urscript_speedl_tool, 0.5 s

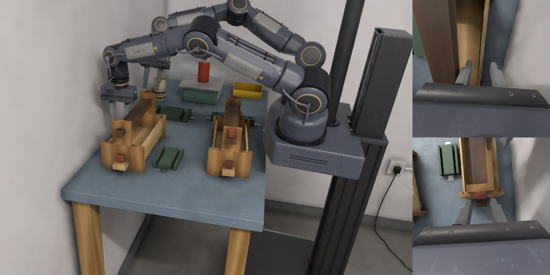R -177 455 1287, -9 87 -48, -99 -1 17, 36. L -261 528 1129, 1 100 0, -99 1 17, 36. Base. Camera 647, 3 46 89, 100 -7 0

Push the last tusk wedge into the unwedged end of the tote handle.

speedl(in_tool([-0.082, -0.034, -0.133, -0.37, -0.37, 0.16]), a=5) # right
rq_move(171) # right
speedl(in_tool([-0.023, -0.016, -0.115, -0.17, -0.17, 0.00]), a=5) # left
rq_move(171) # left
set_base([0.000, 0.000, 0.000])
